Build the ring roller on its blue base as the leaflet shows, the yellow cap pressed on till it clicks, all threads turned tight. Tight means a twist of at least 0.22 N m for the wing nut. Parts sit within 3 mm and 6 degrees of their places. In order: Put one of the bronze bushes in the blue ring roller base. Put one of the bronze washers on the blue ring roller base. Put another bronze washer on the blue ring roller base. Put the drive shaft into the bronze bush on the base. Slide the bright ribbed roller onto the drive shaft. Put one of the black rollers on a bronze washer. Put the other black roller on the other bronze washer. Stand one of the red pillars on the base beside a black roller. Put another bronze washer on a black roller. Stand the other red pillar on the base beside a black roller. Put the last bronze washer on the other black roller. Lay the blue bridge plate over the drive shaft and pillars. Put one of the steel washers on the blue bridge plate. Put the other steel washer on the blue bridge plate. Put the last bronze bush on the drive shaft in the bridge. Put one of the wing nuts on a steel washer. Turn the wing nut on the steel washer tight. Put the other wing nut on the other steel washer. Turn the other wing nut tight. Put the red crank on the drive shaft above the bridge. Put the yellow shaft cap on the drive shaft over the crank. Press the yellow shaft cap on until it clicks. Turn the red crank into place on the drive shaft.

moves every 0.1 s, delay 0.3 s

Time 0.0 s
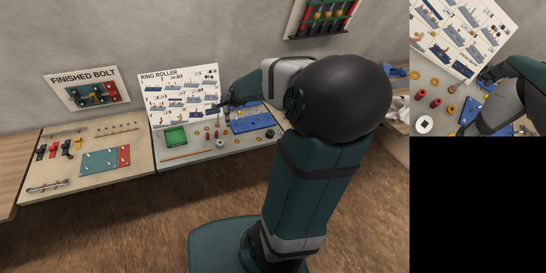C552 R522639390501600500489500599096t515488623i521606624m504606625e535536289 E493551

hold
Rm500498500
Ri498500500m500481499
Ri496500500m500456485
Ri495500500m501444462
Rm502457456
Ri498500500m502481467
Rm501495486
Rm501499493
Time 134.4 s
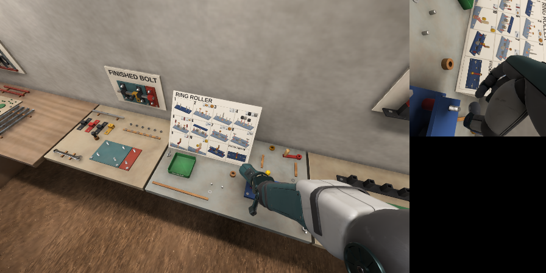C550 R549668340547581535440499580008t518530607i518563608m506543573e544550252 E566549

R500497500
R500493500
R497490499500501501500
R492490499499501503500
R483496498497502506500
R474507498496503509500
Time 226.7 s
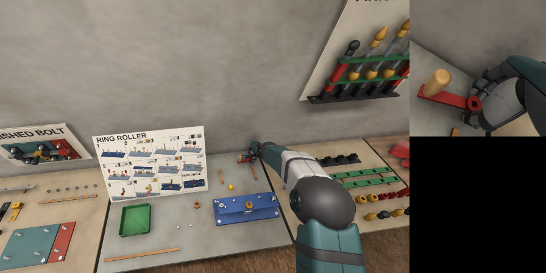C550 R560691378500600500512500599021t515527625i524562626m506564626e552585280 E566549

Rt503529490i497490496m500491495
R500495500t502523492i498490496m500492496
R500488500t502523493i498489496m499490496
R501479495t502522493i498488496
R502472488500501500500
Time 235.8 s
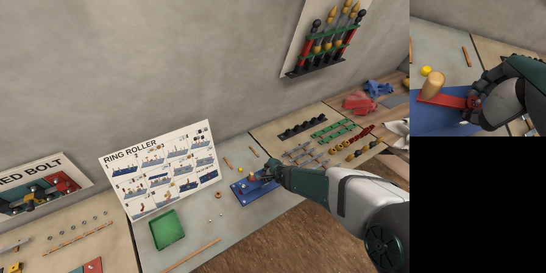C550 R564672341491600503531500595020t515528624i524562626m506564625e553552255 E566549

Ri500511499m500509500
Rt500496500i500507499m500505500
Ri499501500
Rm500499500
hold
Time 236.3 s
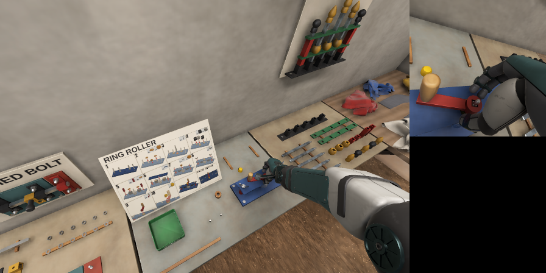C550 R563672341491600503531500595038t515520624i524573625m506574625e553552255 E566549

R500497500
R500492500
R500485499
R498479499500499500500
R485475498499496499500
R471472498499492498500
R459476497500489498500
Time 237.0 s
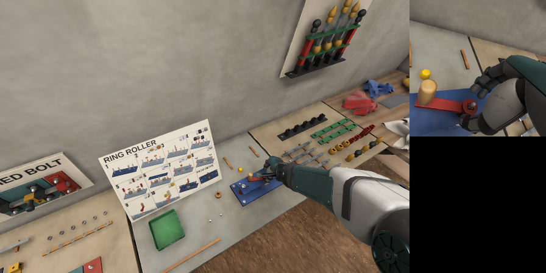C550 R562665341491600503530500595038t515520624i523573625m506573625e552550252 E566549

R455483497500487498500
R460489497499488498500
R468492498499491498500
R481496499
hold
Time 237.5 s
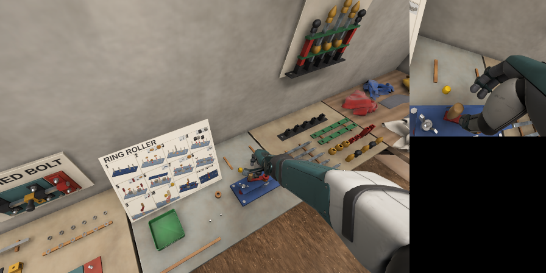C550 R545655340495600501512500599038t515520624i523573625m506573625e545544244 E566549

hold
hold
R499499500501500500500 B501500500
B509500500
R500500500500500500500 B522500500
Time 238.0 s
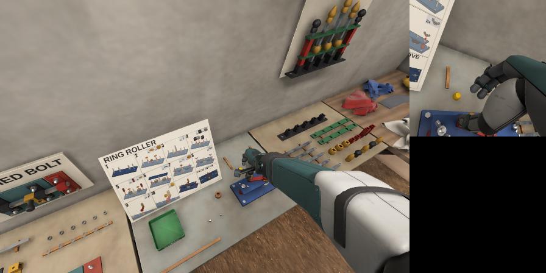C550 R540654339495600500508500600038t515520624i523573625m506573625e543544244 E566549

B538500500
B550500500
B557500500
B558500500
B553500500
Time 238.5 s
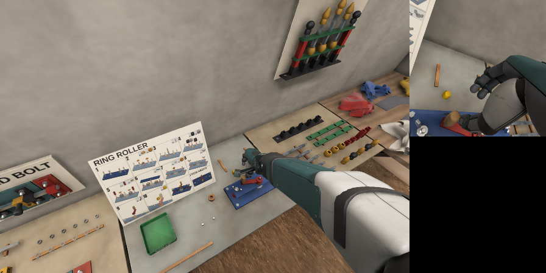C550 R540654340495600501508500600038t515520624i523573625m506573625e540544243 E566549

B544500500
B531500499
B515500500
B509500508
B517500524
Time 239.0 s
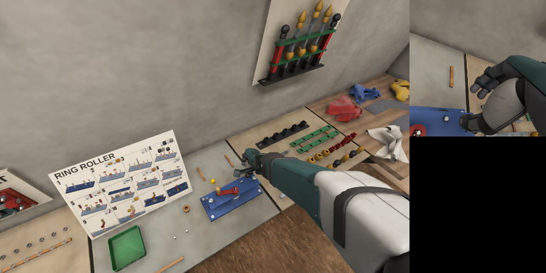C550 R539655339495600500507500600038t515520624i523573625m506573625e542544243 E566549

B533501542
R503501501 B545502555
B549503562
B547503560
B540502550
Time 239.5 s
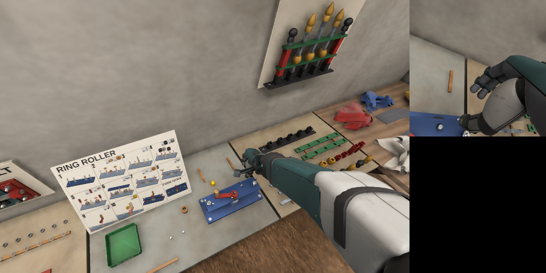C550 R539654339495600501507500600038t515520624i523573625m506573625e541544242 E566549

B528501533
B513500515
R499499499
hold
hold
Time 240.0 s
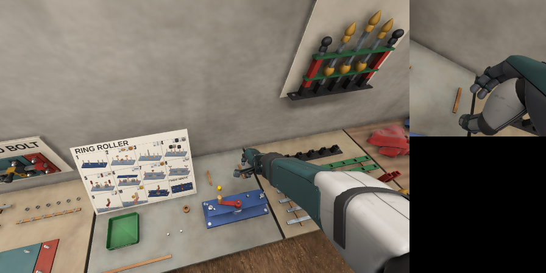C550 R539654339495600500507500600038t515520624i523573625m506573625e542544243 E566549

hold
hold
hold
R492508499500499501500t500502500i500499500m500499500
R482518499500498501500t501512498i500494499m500494499
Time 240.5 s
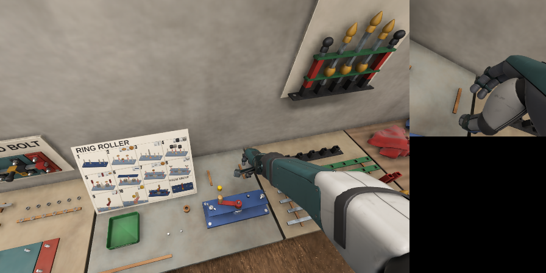C550 R540654339495600501508500600038t515520624i523573625m506573625e543544244 E566549

R473528498500497502500t500504500i500498500m500498500
R467533497500496502500t501514497i500493499m500493498
R464536497500496502500t500501500i500499500m500498500
R464536497500496503500t499496501i500501501m500501501
R470534497500497502500t499492502
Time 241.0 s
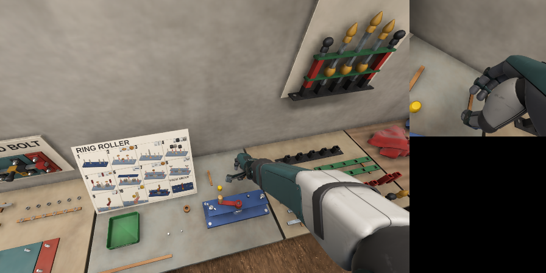C550 R530665339493600500503500600026t516528623i523569625m506569625e540548250 E566549

R478530498500498502500
R488522499
R495514499
R498507499
hold
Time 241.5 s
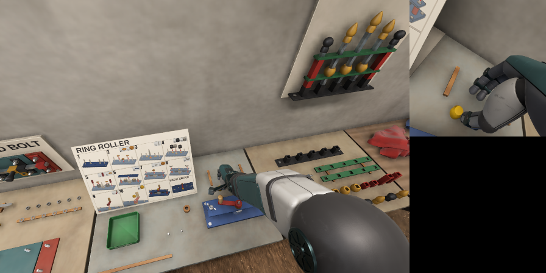C550 R516681338490599499499500600031t515524624i523570626m506570625e534557260 E566549

hold
hold
R501508500
R501516500
R501519500
R501517500
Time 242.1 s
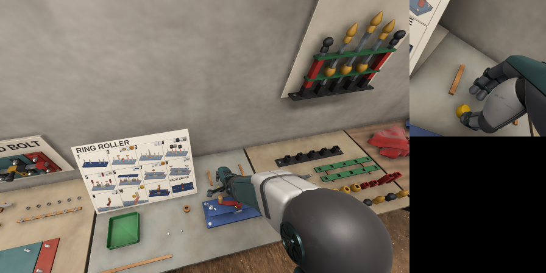C550 R516683338489599500498500600031t515524624i523570626m506570625e533559262 E566549

R500510500
hold
hold
Rt500506500i500493500m500495500
hold
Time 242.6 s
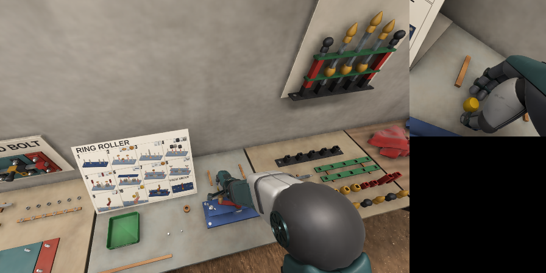C550 R516691338489599500499500600031t515524624i523570626m506570625e533563266 E566549

Ri500493500m500495500
Rt500505500i500493499m500495500
Rt500504500i500493499m500495500
Rt500501500i500496500m500495500
Rt500502500i500499500m500499500
Rt501509497i499497498m500498498
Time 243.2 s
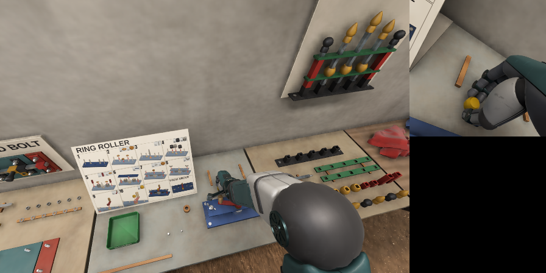C550 R516691338489599500499500600016t515530625i524560626m506563626e533563266 E566549

Rt502517495i499493497m500495497
Rt502520493i498491497m500492496
R500499500t502517494
R501495500i498490497m500491497
R501491499t502513496i499491497m500492497
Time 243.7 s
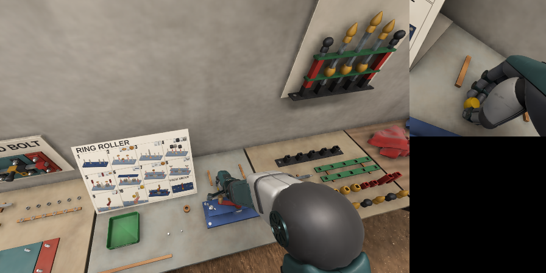C550 R516691338489599500499500600013t515533624i524560625m506562625e533563266 E566549

R502485497t501511497i499493498m500494498
R503479494
R509471485500501500500
R515466476500502500500
R519463470500503500500t502513496i498493497
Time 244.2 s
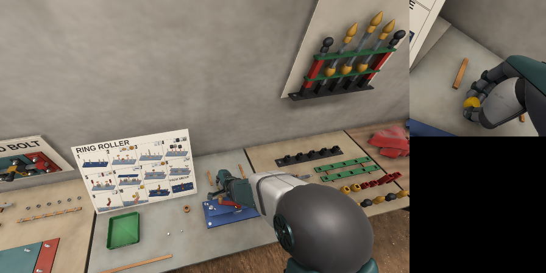C550 R517686337489599500499500600013t515533624i524559626m507562625e534558262 E566549

R520463469500503500500t502515495i498492497m499493497
R519463469500504500500t502516495i498491497m499492497
R519464470499504500500t502517494m499492496
R518473473499503500500
R514484478499503500500
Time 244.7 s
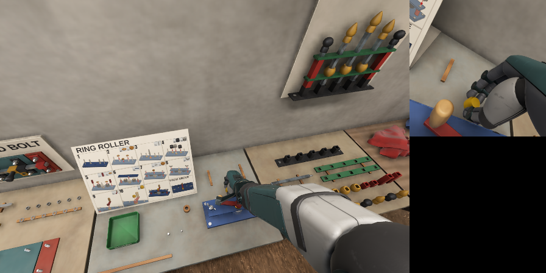C550 R525668324490599501503499600013t515533624i524559625m506561625e539543241 E566549

R509497488
R504506496t502511497i499493497m500495498
R501507500
hold
Ri498493498
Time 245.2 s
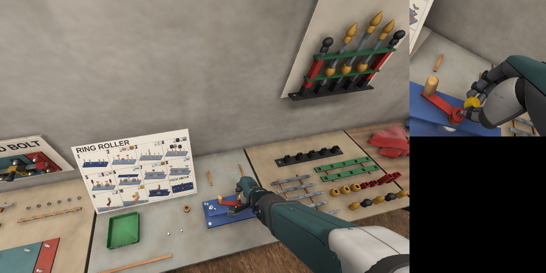C550 R531659313489599501508500600012t515533624i524559625m506561625e541538230 E566549

hold
hold
hold
hold
R501500500
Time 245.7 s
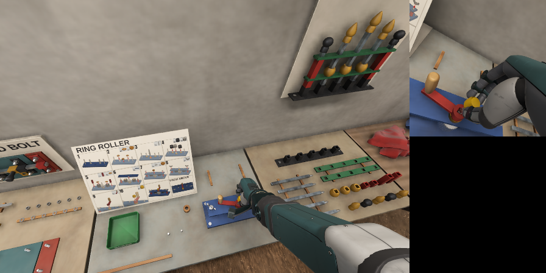C550 R531660313490599501508500600013t515532624i524560625m506561625e541538230 E566549

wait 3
R499501499
R498503499
R498507499t500512497
R499510500
R500511500
R500510500
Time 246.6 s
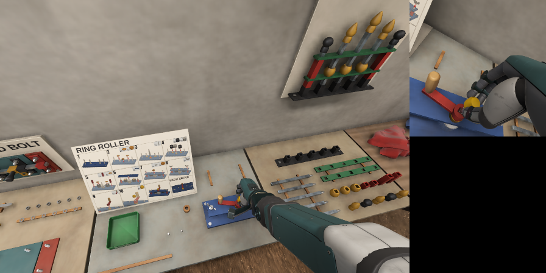C550 R531661313489599501508500600013t515532624i524560625m506561625e541539232 E566549

R500509499
R500508500
R500505500
hold
hold
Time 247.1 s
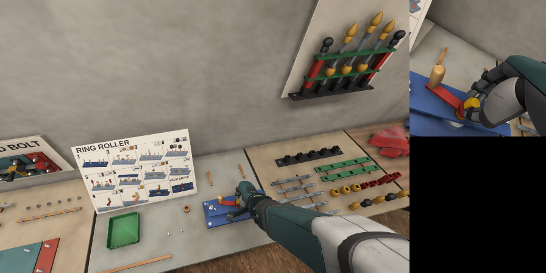C550 R531667313489599501508500600013t514532624i524559625m506561625e541541237 E566549

hold
Rt501507498i499496499m500497499
Rt500501500i500499500m500499500
Rt500498500i500502500m500502500
Rt500497500i500503500m500503500
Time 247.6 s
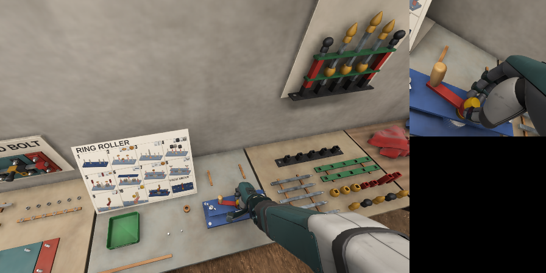C550 R531667313489599501508500600013t514532624i524559625m506561625e541541237 E566549

hold
hold
R500498500i500502500m500499500
R500491500t501500500m500499500
R500486500499499499500t501506500i500494500m501496500
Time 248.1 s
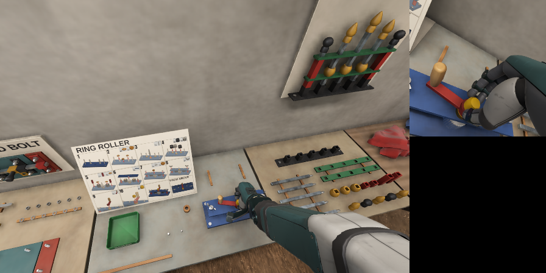C550 R531667313489599501508500600019t514529624i524563626m506564625e541541237 E566549

R500485500494496497500i500494500m501496500
R499489501490494495500i500494500m500496500
R499494502489493495500t500505500i500494500m500495500
R499498503489492495500t500505500i500494500m500495500
R499500503489492495500t500505500i500493499m500495500
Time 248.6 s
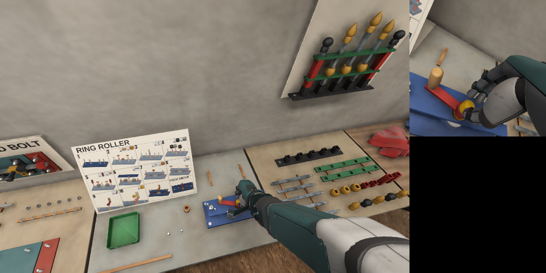C550 R531662313492600495505505600011t515534625i524559626m507561625e541539233 E566549

R499501502491493496500t500505500m500495500
R499503501495497498500t500505500m500495500
R499506500t500503499m500499500
R500507500500500500500t501508497i499496499m500497498
R500508500t501514495i498493498m499494497
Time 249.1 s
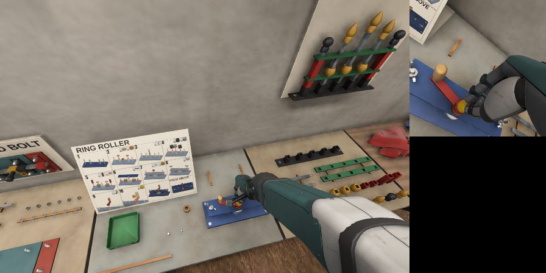C550 R531661313502597477493523597000t515540625i524551625m506554625e540541237 E566549

R500510500t502516494i497492497m499493497
R500511499t501507497i499496498m500498499
R501514498t501510496i499496498m500499499
R501516498t502516493i498493497m500496498
R501518498t502518493i497492497
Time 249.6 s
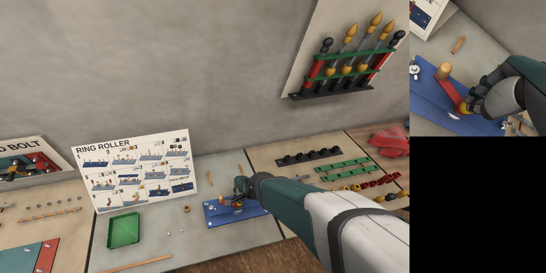C550 R531665314502597476493524597000t515543624i523549625m506549623e540542240 E566549

R500519497
R501520497
Ri498493497
R500501502
R500501502500500500500
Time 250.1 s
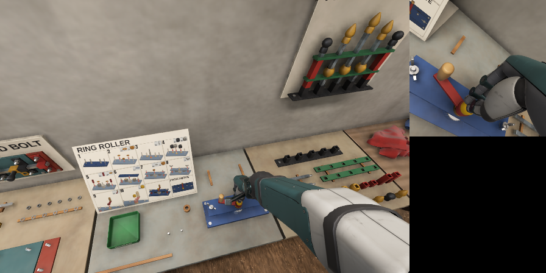C550 R531665315502597477493523597000t514542624i523549625m506549623e540542241 E566549

hold
hold
hold
hold
R500499500t502512495i499495497m499497498
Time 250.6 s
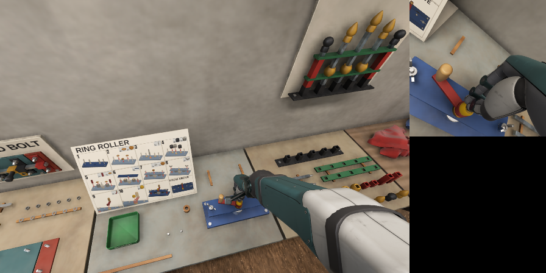C550 R531664315502597476493524597000t515544623i523549625m506550624e540542240 E566549

R500496500t501500498i501507501m500506500
R500492500t501487501i501513501m500514502
R500490500t500483502i501514501m501515502
R497487500501499500500t500485502i500511500
R492485500503498500500t500494500i499504499m500503500
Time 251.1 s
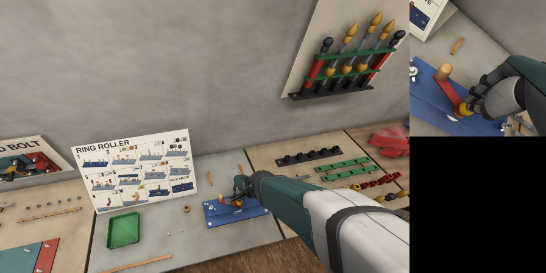C550 R531663315502597477493524597000t515543623i524555626m506555624e540541238 E566549

R479486501507495501500t500492500i499508500m500507500
R467489501511493502500m500506500
R461493501513491502500i500506500
R462499501512491502500
R472513501509494502500
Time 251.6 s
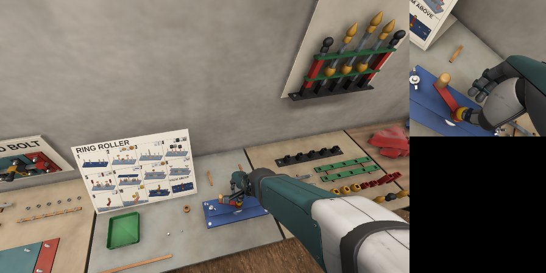C550 R525657316502599484487516598026t515526624i524568626m507568625e538539232 E566549

R483525501505497502500
R492524500
R497515501
R499507508
R500503517500501500500
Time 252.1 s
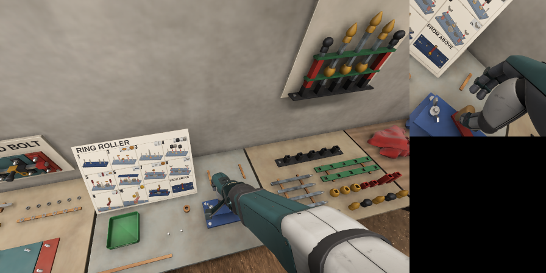C550 R511662317500600500476500597034t515523625i524571625m507571625e534541237 E566549

R503500522500502500500
R506499523501502500500
R509499521501503500500
R511500520500503500500
R513500519500504500500
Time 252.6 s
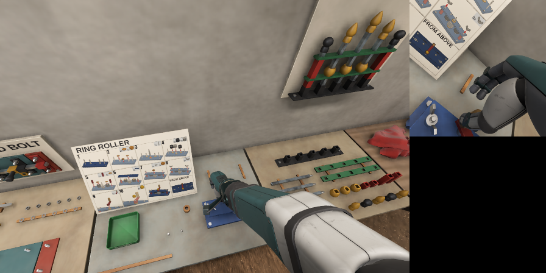C550 R512665325500600500478500598034t515522625i524571625m507571625e534544243 E566549

R516500517500504500500
R518500515500504500500
R519500513501504500500
R514500508501503500500
R509500504
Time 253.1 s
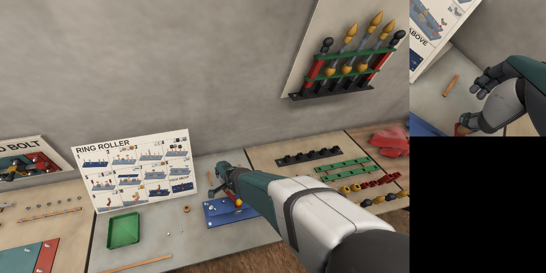C550 R519665335500600500485500599034t515522625i524571625m507571625e536547248 E566549

R504500502
hold
hold
hold
hold
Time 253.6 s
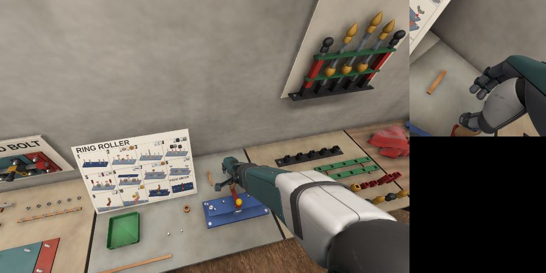C550 R523665338500600501488499599034t515522625i524571625m507571625e537548249 E566549

R497498498t499500499
R494495496500499500500
R495489497t499500500
R498484499
R500480500t500500501
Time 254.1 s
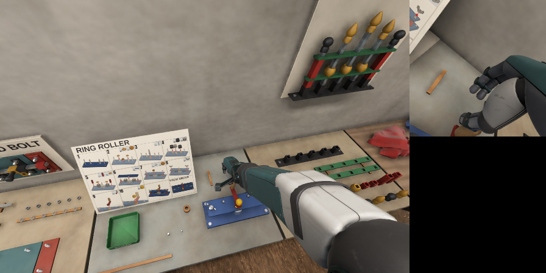C550 R522664337500600501488499599034t515522624i524571625m507571625e537547248 E566549

R502478497
R512482488500502500500t501505499i500497499m500497499
R521492480500504500500t500502500i500499500m500499500
R517510485t501506499i500498500m500497499
R508525493t501510498i499496500m500496499
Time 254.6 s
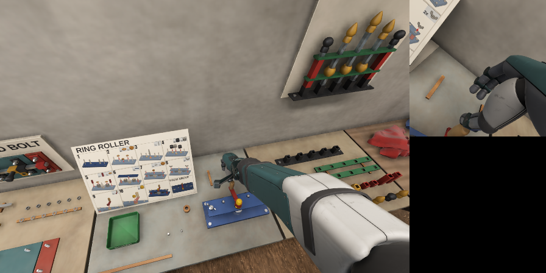C550 R523654334500600501488499599033t515523625i524571625m507571625e538543241 E566549

R502528499499500500500t500499500i500499500m500499500
R501520500m500501501
R501509500
hold
R500500500
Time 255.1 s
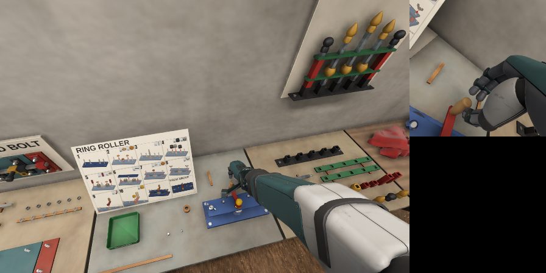C550 R528663330500600500491500600024t516529624i523568625m507568625e539544244 E566549

Rt500505500i500496500m500495500
Rt500505500
Ri500496500m500495500
Rt500504500i500496500m500495500
Rt500501500i500498500m500499500
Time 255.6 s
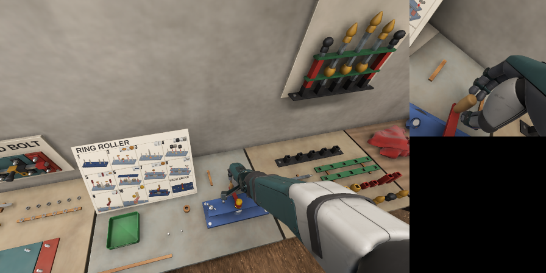C550 R528664330500600500491500600022t515529624i524566625m507565625e539545245 E566549

Rt500505499i500498500m500497499
Rt501513496i499494498m499494497
Rt502520493i498490497m499490496
Rt501514495i499492497m499494497
Rt502512496i499491497m500496499
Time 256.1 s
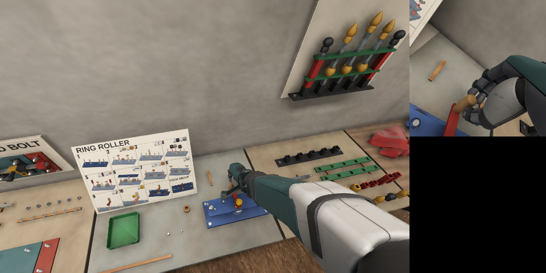C550 R528664330500600500491500600013t515534623i524563625m506560624e539545245 E566549

R500499500t502510497m500499500
R501496498t502508498m500500501
R501493496500500500500i499492498
R501494497t501506498i499493498m500502501
Rt501504499i499495499
